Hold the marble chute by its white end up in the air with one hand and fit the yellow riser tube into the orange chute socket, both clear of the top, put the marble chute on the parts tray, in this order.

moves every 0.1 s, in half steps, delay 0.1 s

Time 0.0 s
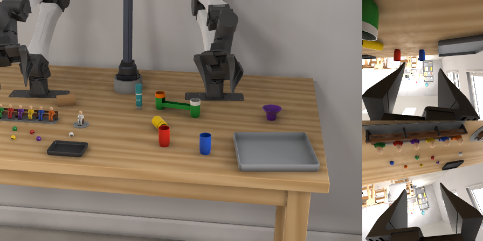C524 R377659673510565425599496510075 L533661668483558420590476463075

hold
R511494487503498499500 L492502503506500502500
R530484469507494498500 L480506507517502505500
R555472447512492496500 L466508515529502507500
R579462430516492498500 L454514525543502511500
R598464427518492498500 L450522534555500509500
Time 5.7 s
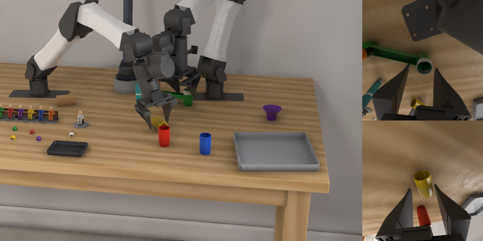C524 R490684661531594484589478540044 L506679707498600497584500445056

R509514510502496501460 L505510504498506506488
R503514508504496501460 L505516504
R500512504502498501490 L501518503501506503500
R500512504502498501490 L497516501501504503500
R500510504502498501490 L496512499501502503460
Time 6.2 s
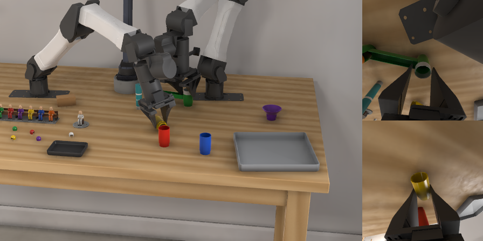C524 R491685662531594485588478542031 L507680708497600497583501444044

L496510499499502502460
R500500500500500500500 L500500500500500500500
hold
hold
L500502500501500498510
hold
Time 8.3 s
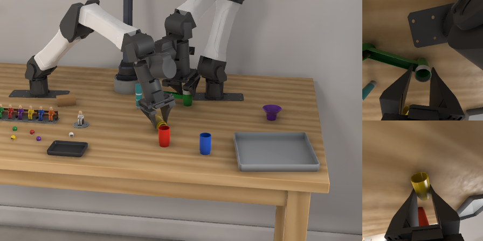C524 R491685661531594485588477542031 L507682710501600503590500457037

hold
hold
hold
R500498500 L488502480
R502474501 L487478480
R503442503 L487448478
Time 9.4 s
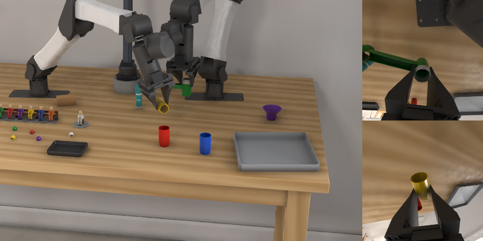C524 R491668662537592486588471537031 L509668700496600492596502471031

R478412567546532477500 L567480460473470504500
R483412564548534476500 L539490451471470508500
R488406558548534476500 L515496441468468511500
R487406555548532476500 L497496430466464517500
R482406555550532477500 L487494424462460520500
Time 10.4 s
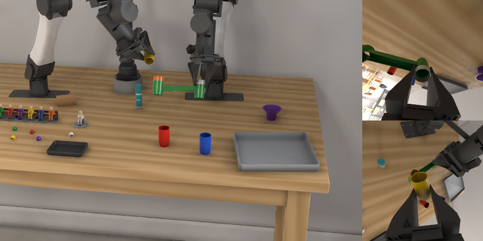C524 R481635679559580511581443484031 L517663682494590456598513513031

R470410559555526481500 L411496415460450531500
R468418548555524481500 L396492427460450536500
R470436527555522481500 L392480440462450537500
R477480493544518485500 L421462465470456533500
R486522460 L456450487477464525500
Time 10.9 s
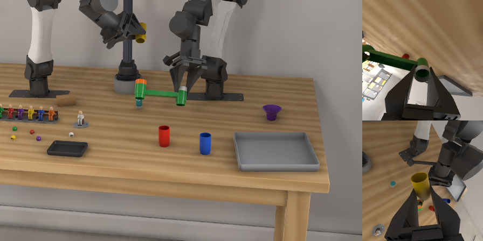C524 R475622686569569522570443456031 L501664673491579439591531528031

R493544446517506490500 L486456497
R500548444506500490500 L502470501
R502532462
R504514478
hold
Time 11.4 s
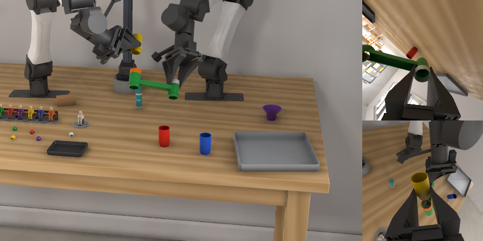C524 R473630677572564526566447447031 L497658672492573432584542535031

hold
hold
R504520489497498497500
R504542478496500500500
R505562465493500502500
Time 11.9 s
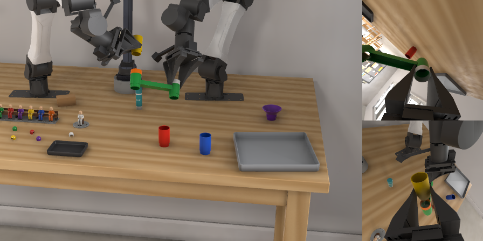C524 R473631676573563526566446448031 L497658672492573432584542536031

R503564458491502501500
R504550463489500500500
hold
hold
hold
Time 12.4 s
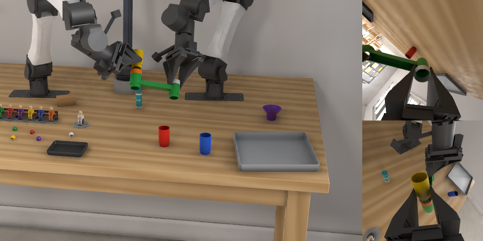C524 R474640671572565524566446448031 L497658672492573432584542536031

hold
hold
R499506491
R499506487496502500500
R500506485
R500506485
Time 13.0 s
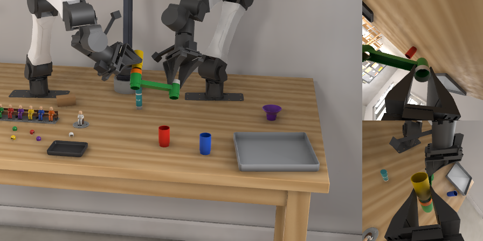C524 R474640671573565524566445449031 L497658672492573432584542536031

R501508486497502501500
R501510487
R500508489
hold
hold
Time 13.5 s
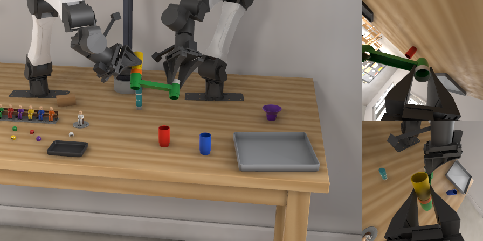C524 R474641669573565523566445448031 L497658672493573432584542536031

hold
R497510490 L490494498498502506500
R495516485495504502500 L481488499496506509500
R496522473493514495500 L471484497494510515500
R498526463490528487500 L465478497492514520500
R499526454488542482500 L459474495491514522500
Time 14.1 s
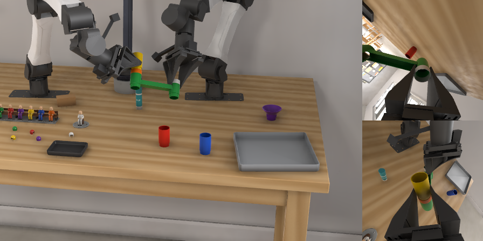C524 R473642669574562524564445446031 L497658672491573432584542535031

R502524447485552477500 L457468489488514525500
R506518442483552478500 L458468488
R508512436482550480500
R508508436482548484500
R505508438484546485500
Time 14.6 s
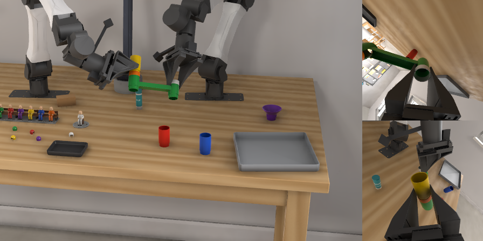C524 R472644670586550510543438435031 L496658673488573432585543531031

R503510439488552482500
R502510441489554479500
R501508442491550484500
R502506441
R502506441492538499500
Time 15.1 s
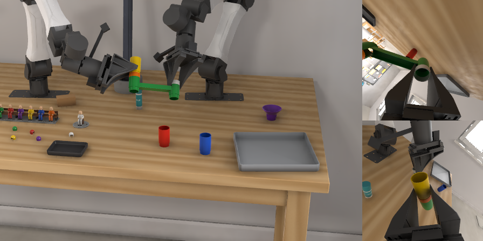C524 R473644669593536497523432430031 L496658673489572432585543531031

hold
hold
hold
R493528457497520518500 L454472497
R491538462496512526500 L453474499496514522500
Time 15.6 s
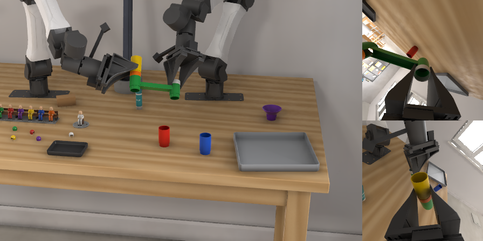C524 R473642667595532492518430430031 L497658671490571430584544532031

R491548464498504533500
R488560470497498540500
R486564475498494542500
R483566478498492542500
R481566482498492544500
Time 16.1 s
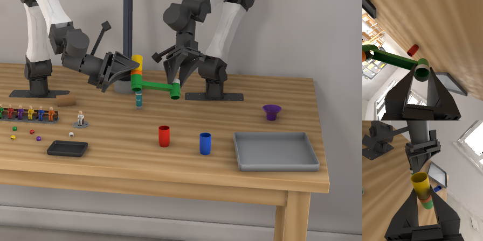C524 R474642665593538499528429436031 L496657671490570429582546534031

R478566485496492543500
R478566485495492545500 L453478505497520518500
R477566482492492546500
R477566482492492548500
R476566480489492549500
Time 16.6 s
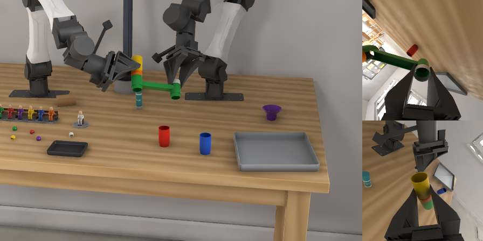C524 R474643665587547512544432441031 L497657671491570429583545534031

R476568480488486553500
R475566482487480555500
R475564482487484551500
hold
R472562485487500538500 L449476504
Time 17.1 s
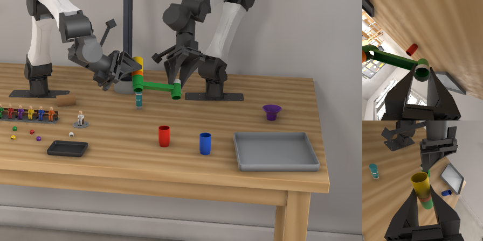C524 R474644665578558523561438450031 L497657671492570429582545535031

R475558482487504533500
R480556475
hold
R484550470483508526500 L457472496495514519500
R489536472483506515500 L465480495496510516500
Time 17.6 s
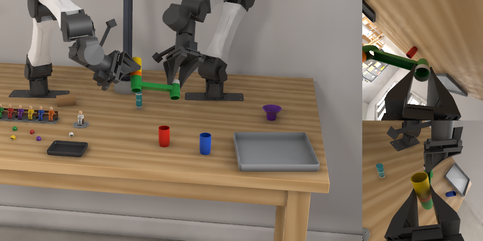C524 R473645667575561526565442451031 L496658672490571431584544533031

R496522477485504505500 L477486498498504510500
R498512482487500499500 L486492497500500504500
R499502491489498496500 L495494496499496502500
R501496496491498494500 L500496494498494499500
R501494503494496493500 L505498493498494499500
R501494503 L504498495500494500500
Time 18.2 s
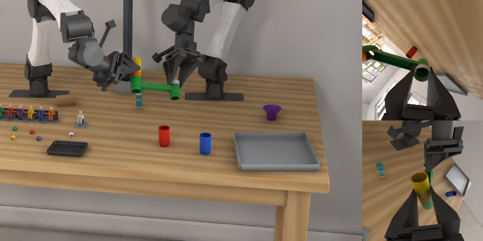C524 R473645667576560526564440452031 L496658672492572431584542534031

hold
R501494503497498497500
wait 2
R498498499498500499519 L499498497
R498500499500500500533 L498500495499498502500
hold
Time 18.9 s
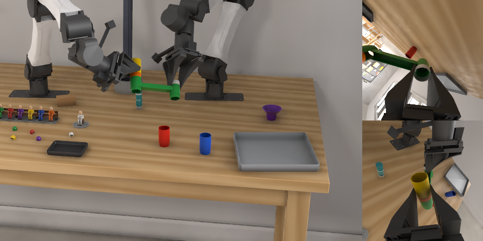C524 R473645667576559526564440452044 L497659672493572431584541535031

hold
hold
R496496500 L495496496
R483478506
R465458512 L496496494
R433444519500502500503 L501494486502490505500
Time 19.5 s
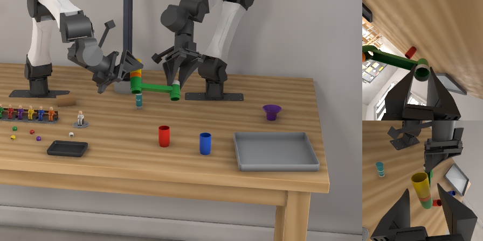C524 R472644667576560526564440452064 L497659672493573432584541535031

R404446525500506500507 L508490475507480509500
R378468527504510501500 L512486464512470513500
R363494530504512501504 L519488458519460518500
R363514532504512501500 L524492456522456520500
R372524536502510501500 L531494454524454522500
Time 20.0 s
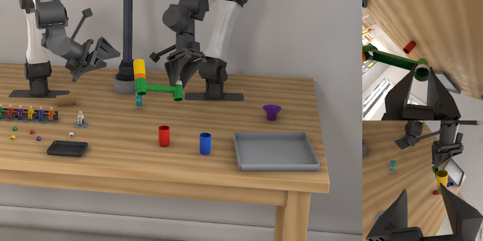C524 R453638668577560519560440447075 L500657665500575434576542548031

R395522538501508498500 L535496456525452525500
R421516538499504497500 L538498459525452525500
R450508528498502495500 L538498459523452524500
R476502518 L540498460523452524500
L540498458522452526500
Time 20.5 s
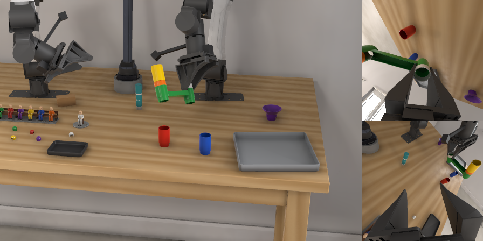C524 R435642673578561515557442442075 L508656655508583445553543573031

L542500459522452526500
L544502459519452527500
L545504462519450527500
L547504463519450527500
L551504464518450526500
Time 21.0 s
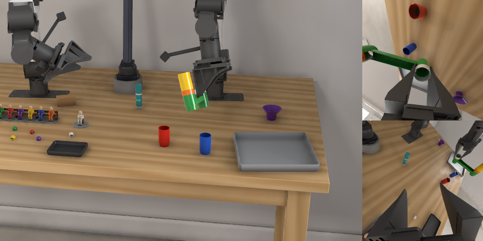C524 R434642674578561515557441442075 L518656646511590458523539589031

L554504466518450526500
L558506467518450526500
L560506468518450526500
L564508469515448527500
L569510473515448527500
